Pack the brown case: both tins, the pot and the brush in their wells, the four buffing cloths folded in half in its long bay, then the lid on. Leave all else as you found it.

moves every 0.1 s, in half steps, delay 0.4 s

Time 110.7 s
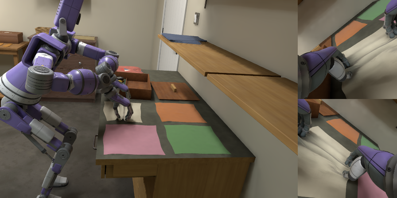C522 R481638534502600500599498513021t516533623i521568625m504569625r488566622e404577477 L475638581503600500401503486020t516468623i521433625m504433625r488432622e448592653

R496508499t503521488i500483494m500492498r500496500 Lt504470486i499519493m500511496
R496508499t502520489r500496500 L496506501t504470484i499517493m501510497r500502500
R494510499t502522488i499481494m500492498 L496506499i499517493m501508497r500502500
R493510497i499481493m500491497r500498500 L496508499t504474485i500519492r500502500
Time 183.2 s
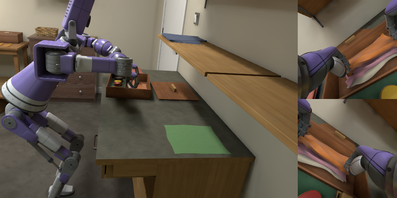C522 R488629622520598501598480505000t516549621i520556625m504554624r487551622e478576549 L486628669519598501402519495000t517453621i521439626m504443625r487446622e388573705

R500502500
hold
hold
hold
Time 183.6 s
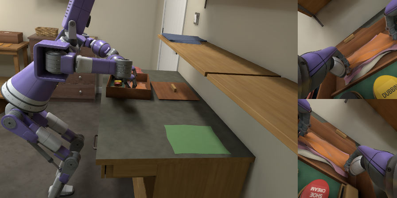C522 R486632622521598501598479506000t516549621i520556625m504554624r487551622e477578550 L483631669521598501402521495000t517453621i521439626m504443625r487446622e385572705

hold
L500502500
R500502500t501505497i500491496m501499499r500504500 Lt499493497i499511496m500502499r500497500
Rt500490502i501502499m500506501r500509500 Lt498508502i500502499m500496500r500491500
R500500500t499487504i501502500m500504502r500507500 L500498500t498513503i500501499m500497500r500493500
R496490501t500482504i500508500m500509502r500509500 L498490499t498520503i501494500m500492500r500490500
R494478499t499484503i500511501m500509501r500510500 L495480497t499516502i500491501m500492501r500493500
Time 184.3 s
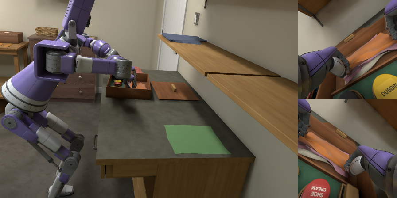C522 R485632622521598501598479506000t516549621i520556625m504555624r487551622e477578550 L483632669521598501402521495000t517453621i521439626m504443625r487446622e385572705

R492462500500500502500t500489500i500509500 L494464499500500502500t499509501m500494501
R496450499499500504500t500499500i500501500m499500500r500501500 L496450501499500504500t500502500i500499500m500499500r500499500
R500438500500500508500t500497500i500503500m500503500r500503500e504464491 L500436502500498508500t500502500i500498500m500498500r500497500
R506434501499500513500t500498500i500502500m500502500r500502500e502444491 L506434501501500512500t500501500i500499500m500499500r500498500
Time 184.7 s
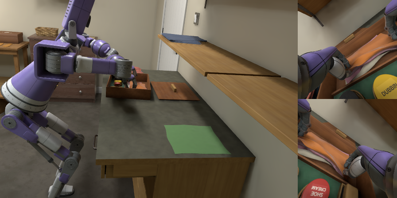C522 R485631622521598501598479506012t515534624i521560625m504561625r487561622e477578550 L483630669521598501402521495016t515468624i521437625m504437625r487436622e385572705

R514436499499500515500t500494500i500506500m501506500r500506500e501436485 L514436497499500515500t500504500i500495500m500496500r500495500
R520440497499500513500t500498500i500501500m500501500r500501500e499434480 L519442495499500515500t500502500i500498500m500498500r500498500
R519456495500500510500t500496500i500504500m500504500r500504500e498454484 L519456494498500511500t500504500i500496500m500496500r500497500
R516470496499500506500i500502500 L515470494499500506500i500498500
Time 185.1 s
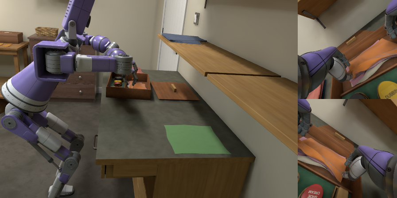C522 R484620622516599501598484506024t515528625i521567625m504566625r487567622e478572549 L482619669516599501402516494026t515474624i521433625m504432625r487432622e384570705

R510486498 L510486498
R504496499
R500500500
hold
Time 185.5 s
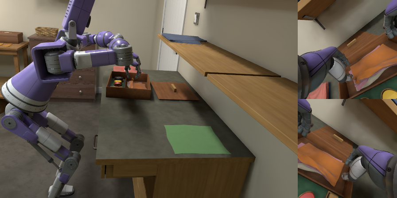C522 R488608621508600500600492506033t515523624i521571625m504571625r487571622e477560546 L485608668508600500400508495033t515477624i521429626m504429625r487428622e392573705

L500502500t500497500i500503500m500503500r500503500
L505508503500500502500t501495500m500501500
L511518504499500504500t501488498i500506499m500503499r500506500
L520528506499500504500t500496500i500504500m500504500
L529538510499500506500t500497500i500505500m500508500r500506500
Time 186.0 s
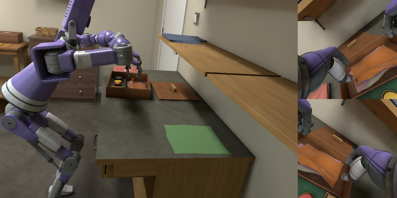C522 R488607621507600500600493506036t515522624i521572625m504572625r487573622e477559546 L486607668507600500400507495036t515479624i521428626m504428625r487427622e394573705

L533548511500500508500t499499501m500510501r500506500
L535556510500500510500t500497500i500505500m500505500r500506500
L535558508500500510500t500497500i500505500m500505500r500505500e536518494
L530556505500500508500t500496500i500505500
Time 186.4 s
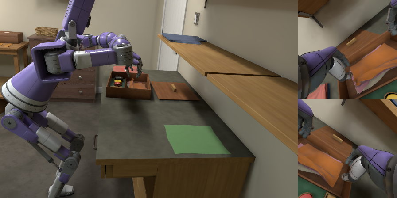C522 R488607621507600500600493506036t515522624i521572625m504572625r487573622e477559546 L489611669504600500400504495023t515471624i521433625m504432625r487433622e397575705

L519550504t500496500
L509546502500500502500t500496499i500503499m500502499
L500532500t501489497i500507498m500504499
L498520500t500498500i500501500m500501500
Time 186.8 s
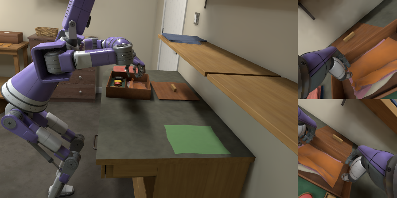C522 R488607621507600500600493506036t515522624i521572625m504572625r487573622e477559546 L496623671496600499400496495014t515468624i521439625m504440626r487440622e405579703

L498510500t500494498i500503499m500502499
Lt499505501i500496501m500498500
hold
Lt499505502i500497501m500498501
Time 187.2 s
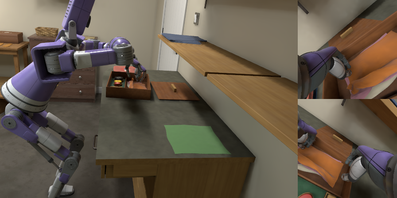C522 R488607621507600500600493506036t515522624i521572625m504572625r487573622e477559546 L498632671495600500400495495001t516461623i521445624m504443625r487441622e408582702

hold
L494502499
L485504499
L481504498500500498500
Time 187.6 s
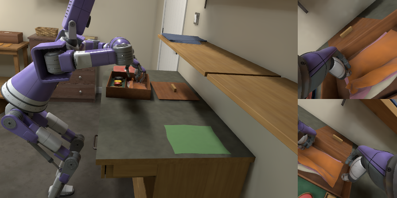C522 R488607621507600500600493506036t515522624i521572625m504572625r487573622e477559546 L498633671495600500400495495006t515463623i521442625m504442625r487441622e407582702

L479504499
L477502499500500498500
L477502499
L477500499500500498500
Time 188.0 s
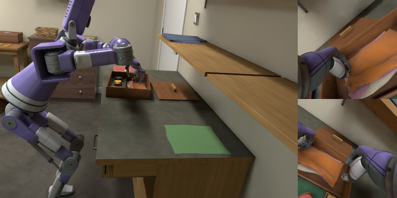C522 R488607621507600500600493506036t515522624i521572625m504572625r487573622e477559546 L496633671495600500400495495008t515465624i521442625m504442625r487441622e406582703

L477500499501500496500
L477500497
L477500499
L481500498
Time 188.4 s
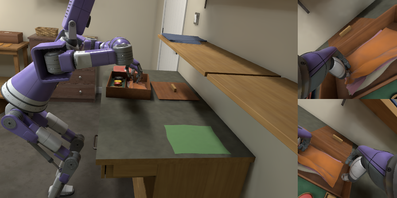C522 R488607621507600500600493506036t515522624i521572625m504572625r487573622e477559546 L491634671497600499400497495008t515465624i521442625m504442625r487441622e401580704

L483500498500500498500
L485500499
L490500500
L496500501
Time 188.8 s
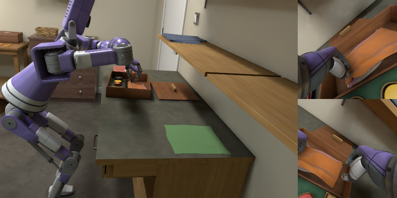C522 R488607621507600500600493506036t515522624i521572625m504572625r487573622e477559546 L486633671499600500400499495008t515465624i521442625m504442625r487441622e396578704

L498500500
hold
hold
L498494500
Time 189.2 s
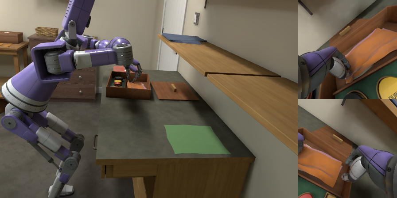C522 R488607621507600500600493506036t515522624i521572625m504572625r487573622e477559546 L484633671500600500400500495008t515465624i521442625m504442625r487441622e393577705

L496486499
L496474499
L496464499500500498500t500503500i500498500m500498500r500498500
L498456499
L500452498500500498500i500498500m500498500
L501450498501500496500t500504500i500496500m500496500r500496500
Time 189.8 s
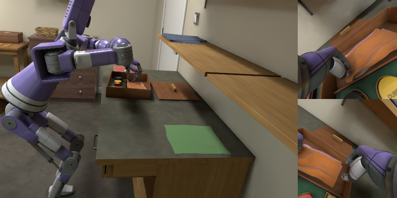C522 R488607621507600500600493506036t515522624i521572625m504572625r487573622e477559546 L483633671499600500400499495008t515465624i521442625m504442625r487441622e392576705

L503450495501500496500t501502500i500497500m500497500r500497500
L507452494499500496500t501506500i500493500m500493500r500493500
L511452493499500496500t500502500i500498500m500498500r500498500
L511460493501500496500t500507500i500494500m500493500r500493500
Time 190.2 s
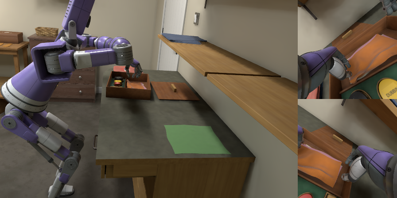C522 R488607621507600500600493506036t515522624i521572625m504572625r487573622e477559546 L483625670501600500400501495012t515467624i521440625m504440625r487440622e391574705

L511466493501500496500t500502500i500498500m500498500r500498500
L507478496t500506500i500494500m500494500r501494500
L505486497500500498500
L503494497t500504500
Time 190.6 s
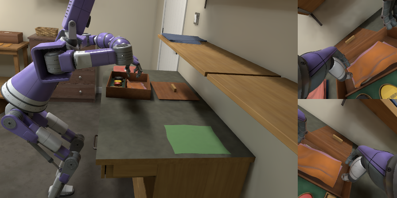C522 R488607621507600500600493506036t515522624i521572625m504572625r487573622e477559546 L484614669504600500400504495021t515471624i521435625m504435625r487434622e392573705

L502498500
hold
hold
hold
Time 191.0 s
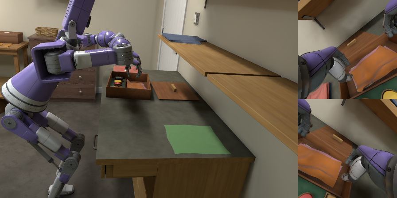C522 R488607621507600500600493506036t515522624i521572625m504572625r487573622e477559546 L486607668506600500400506495033t515477624i521429625m504429625r488428622e394573705

B500497500
B500494500
B500489500
B500485500
B501481500
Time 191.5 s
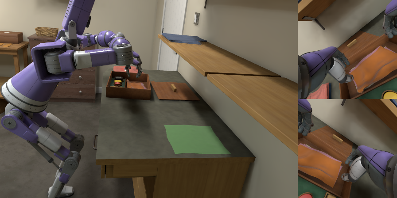C522 R488607621507600500600493506036t515522624i521572625m504572625r487573622e477559546 L486607668507600500400507495035t515479624i521428625m504428625r488427622e394574705

B501477500
B501473500
B501470500
B501468500
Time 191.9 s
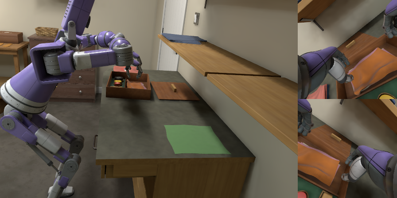C522 R489607616507600500600493506036t515522624i521572625m504572625r487573622e478559541 L487607663507600500400507495035t515479624i521428625m504428625r488427622e395574701

B500466500
B500464500
B501463499
B501462499
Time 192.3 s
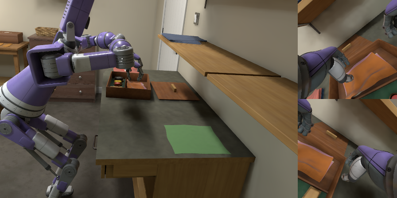C522 R491607604507600500600493506036t515522624i521572625m504572625r487573622e480559530 L489607651507600500400507495035t515479624i521428625m504428625r488427622e397574689

B501461500
B501461500
B501463500
B501464500
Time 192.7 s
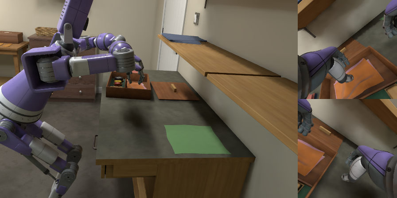C522 R493607588508600500600492506036t515522624i521572625m504572625r487573622e482559515 L491607636507600500400507495036t515479624i521428625m504428625r488427622e399574675

B501466500
B501468500
B501472500
B501475500
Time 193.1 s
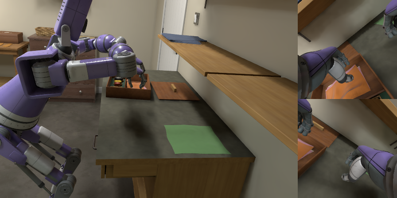C522 R495607572507600500600493506036t515522624i521572625m504572625r487573622e484559499 L493607619507600500400507495036t515479624i521428625m504428625r488427622e401574658

B501478500
B500482500
B500486500
B500490500
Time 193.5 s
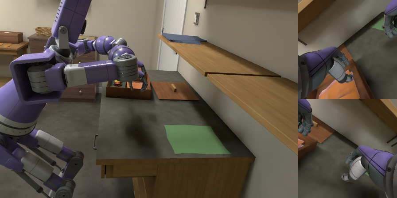C522 R497607560507600500600493506036t515522624i521572625m504572625r487573622e486559485 L495607607507600500400507495036t515479624i521428625m504428625r488427622e403574644

B500495500
hold
hold
hold
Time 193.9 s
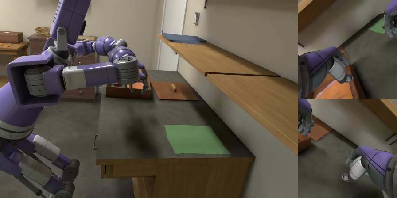C522 R498607551507600500600493506036t515522624i521572625m504572625r487573622e487559477 L496607599507600500400507495036t515479624i521428625m504428625r488427622e405574636

hold
hold
R508500490t500499500i500501500 L506500488i500499500m500499500
R517502476t500498500i500502500m500501500r500501500 L515502476t500502500i500498500m500498500r500498500
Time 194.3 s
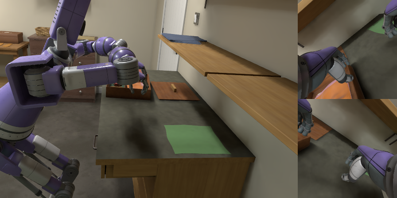C522 R499607551507600500600493506036t515522624i521572625m504572625r487573622e488559476 L496607598507600500400507495036t515479624i521428625m504428625r488427622e405574635

R527502459500498502500 L525502459500498500500
R535504449t500498500i500502500m500502500r500502500 L533504447t500503500i500498500m500498500r500497500
R545504438t500498500m500502500r500502500 L540506435500498502500
R552506430500498502500t500498500i500502500m500502500r500502500e501502418 L545508430500498502500t500502500i500498500m500498500r500498500
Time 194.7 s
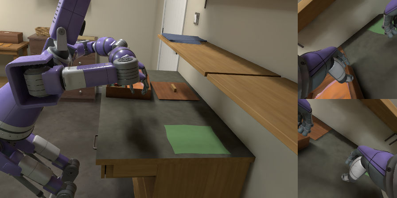C522 R499607550508600500600492506036t515522624i521572625m504572625r487573622e488559475 L497607598507600500400507495036t515479624i521428625m504428625r488427622e406574635

R555508426t500498500m500502500r500502500 L550508425
R553508426500498502500t500498500i500502500m500502500r500502500 L550508425500498500500t500502500i500498500m500498500r500498500e591518458
R553508428t500498500i500502500m500502500r500502500 L551508427500496500500i500498500e584514456
R557508427500498500500t501498500m500502500r500502500 L551508427t500502500i500498500m500498500r500498500e581512450
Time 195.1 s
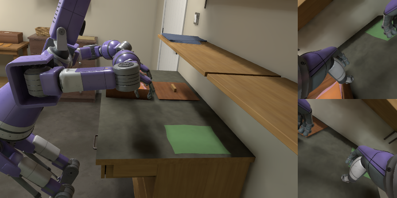C522 R506608540507600500600493507040t515519624i521574625m504574626r487575622e489561463 L503608587506600500400506494041t515481624i521425625m504425625r488424622e419579632

R555510430t501498500i500502500m500502500r500502500 L551510429500498500500t500502500i500498500m500498500
R555510428499498502500t500498500i500502500m500502500r500502500 L551510429t500502500i500498500m500498500r500498500
R555510428t500498500r500502500 L551512429500498502500t501502500
R554512430500498500500t500498500i500502500m500502500r500502500e480510447 L549512429t501502500i500498500m500498500r500498500
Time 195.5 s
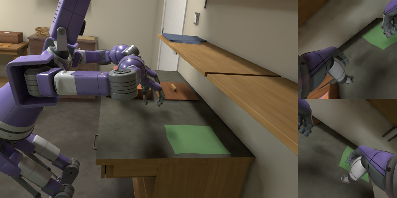C522 R519610522505600501600495508045t514517624i521577625m504577626r487577622e488562445 L516610569505600500401505491045t515483624i521423625m504423625r488422622e439584624

R554514430500498500500t500498500e478506450 L551514429500498500500
R556514432500498500500t500498500i500502500m500502500r500502500 L552514430500498500500t500502500i500498500m500498500r500498500
R558516433500498502500t500498500 L554516434500498500500
R563518434t500498500i500502500m500502500r500502500 L559518435500498500500t500502500i500498500m500498500r500498500
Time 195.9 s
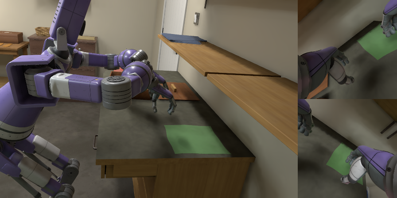C522 R531612506504600500599496510049t515515624i521579625m504579626r487580622e484565432 L527612553504600501401504490049t515485624i521421625m504421625r488420622e455586611

R566520439500498500500 L564522438500498500500e537496428
R568524447500498500500t500498500i500502500r500502500 L565524446t500502500i500498500r500498500e533492429
R572528457m500501500 L570528457500498500500m500499500
R576532464500498500500 L576530464
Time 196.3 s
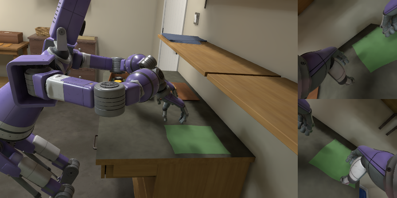C522 R544616491503600500599497512053t515513624i521581625m504581626r487582622e480567423 L538616538503600501401503488053t515487624i521419625m504419625r488419622e466587596

R578538472e521516538 L576538472t500501500
R573544477500500500500 L571546477498498500500
R552548486500500500500 L555550487
R533548492 L537548491500500498500
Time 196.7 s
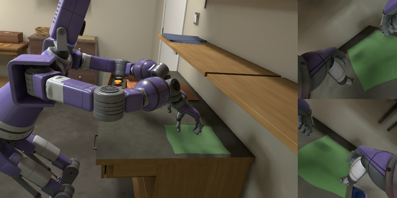C522 R558621481502600500599498513057t515511624i521583625m504582626r487583622e480571422 L552621527502600501401502487056t515489624i521417625m504417625r488417622e474586579

R518538498 L518538498
R508528500 L508528500
R502514501 L505514503
hold
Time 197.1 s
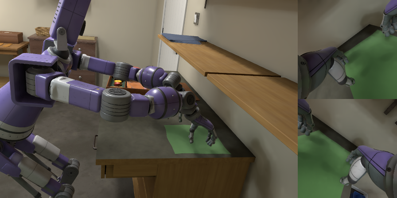C522 R572631476501600500599499514057t515511624i521583625m504583626r487584622e484575431 L565631522500600500401500486057t515489624i521417625m504417625r488417622e477586561

L500500500
hold
L500502500
R502508500 L500508500
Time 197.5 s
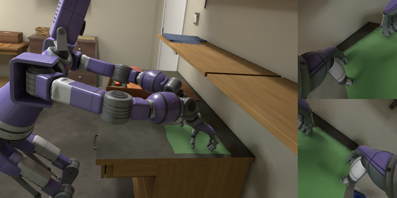C522 R574636476501600500599499514057t515511624i521583625m504583626r487584622e485579433 L567635522501600501401501487057t515489624i521417625m504417625r488417622e477588557

R502516500 L500516500
R500518500 L500518500
R500514500 L500516500
R498514500 L500514500
hold
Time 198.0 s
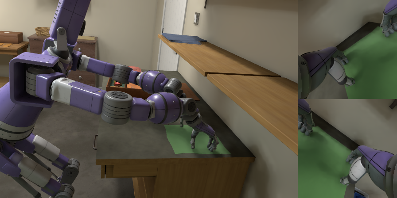C522 R574637476502600500599498514057t515511624i521583625m504583626r487584622e485579434 L567637522501600500401502486057t515489624i521417625m504417625r488417622e477588557

hold
Rt501499500 L500512502
hold
R500512500 Lt501501500
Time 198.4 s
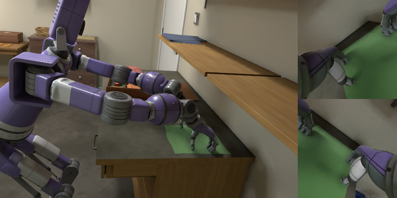C522 R574638476502600501599498513057t514511624i521583625m504583626r487584622e485580434 L567638522501600500401501487057t514489624i521417625m504417625r488417622e477589556

Rt501498501 Lm501499500
Rm501501500 L500510502
Rt502498501 Lt502502501
hold
Rt502498500
Rm499500500 L502512500
Lm499500500
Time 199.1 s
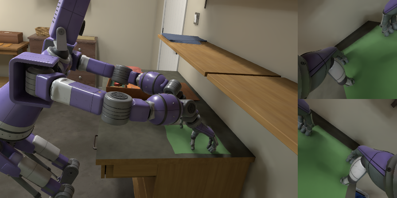C522 R574638476501600501599498513057t514511625i521583625m504583625r487584622e485580434 L567638522501600500401501487057t515489624i521417625m504417625r488417622e477589557

L500512500
hold
hold
Rt501499500r500498500 Lt501500500i500501500m500502500r500501500
Rt501508500i500495500m500497500r500494500 Lt501492499i500506500m500503500r500506500
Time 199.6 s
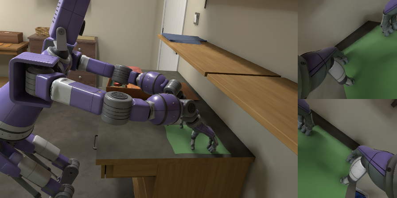C522 R574638476501600501599499514057t515511624i521583625m504584625r487584622e485580434 L567638522501600500401501487057t515489625i521417625m504416625r488417622e477589556

R496512501499500502500t501517498i499490499m500495499 L498512500500500500500t501481497i499511499m500506499
R496512499t502526495i499485498m500492498 L496512501t502473495i499515498m500508498r500505500
R498512499t502526495i499486498m500490499r500496500 L499510502t502474495i500514498m500509499r500505500
R498512499t501515497i500491499m500491500r500493500 L498510500t501487498i500509499m500508500r500507500
R494510499500500500500t500503500i500496500r500493500 L494508501t500499500i500505500m500506500r500507500
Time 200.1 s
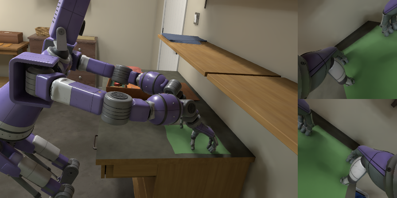C522 R574638476501600501599499514057t514511624i521582625m504583625r487582622e485580434 L567638522501600500401501487055t514489625i521418625m504418625r488418622e477589556

R493510497t500494503i500502501m500498501r500497500 L494508499t500507503i500499501m500502501r500503500
R493510497t499487503i500506501m500500501r500501500 L496510501t499513503i500495501m500499501r500499500
R493510497t499483503i501509501m500502501r500504500 L494510501t499516503i500491501m500496501r500496500
Ri501506501m500500501r500502500 L494510501i500493501m500498501r500498500
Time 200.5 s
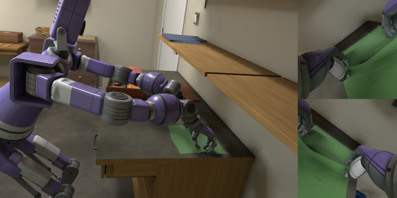C522 R573638476501600500599499514018t516538620i520566624m504574624r487575622e485580434 L567638522502600500401502487016t516462620i521434623m504427624r488426622e477589558

R493512497t499487502 L494510501t499513502i500494501m500499501
R493514497t499493502i500499501m500498501r500498500 L494512499t499508502i500499501m500501501r500502500
R493514497t500502501i500498500m500499500r500495500 Lt500499501m500500501r500505500
R493514497t501512498i499493499m500497499 L494514499t501490498i500506499m500503499
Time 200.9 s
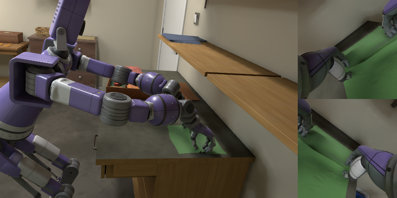C522 R572638476502600500599498514027t516530622i521570625m504573625r487573622e484580432 L566638522502600500401502487025t516470622i521431624m504427624r488427622e476590559

R493514497t502521494i499488497m501493498r500496500 L494514499t502481495i500511497m500506498
R496514499t502523493i499487497m501493498r500497500 L496514501t502478493i500514497m500508498
R496512499i500489498m500493499r500497500 L496512501r500501500
R493510497m500495500r500496500 L492510502t501491497i500508499m500505500r500503500
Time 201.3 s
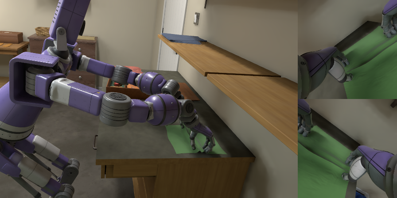C522 R571638476501600500599499514033t515525624i521572626m504573625r487572622e484580432 L565638522502600500401502487033t515474624i521427625m504426625r488428622e476590560

R493510497i500494499m500496500r500496500 L492510502t500495499i500506499m500504500r500504500
R494512499t500504499m500496500r500496500 L494512501t500495499i500507499m500504500r500504500
R494512499t500503500r500496500 Lt500494498i500508498m500504499r500504500
R493514497t500505499i500493498m500497500 L494512499t500494498i499509498m500504500r500504500
